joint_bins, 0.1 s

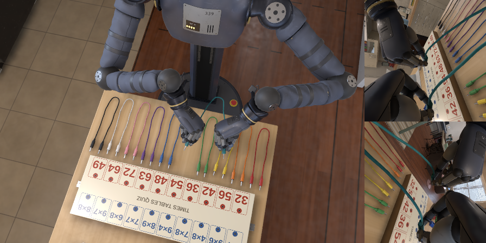R joints 47 15 -53 121 29 -84 -13, 491 40 187, 54 -9 -83, 26 96 6, 0, tips 14 36 124, 16 57 126, 6 44 64, -9 41 58, -22 41 52. L joints 43 57 -40 131 61 -63 -26, 491 160 200, 55 8 -83, -23 97 -6, 1, tips 14 -35 124, 16 -57 126, 7 -45 65, -10 -43 58, -22 -41 52. Torso joints 795. Base. Camera 854 120 1291, -36 -10 -93, -23 97 -1

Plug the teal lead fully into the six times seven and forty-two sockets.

149 124 127 123 148 116 150 0 128 129 128 128 128 128 128 128 128 127 129 128 128 129 127 142 129 133 124 147 110 138 0 128 127 128 128 129 128 128 128 128 128 128 128 128 128 128 128 128 128 128
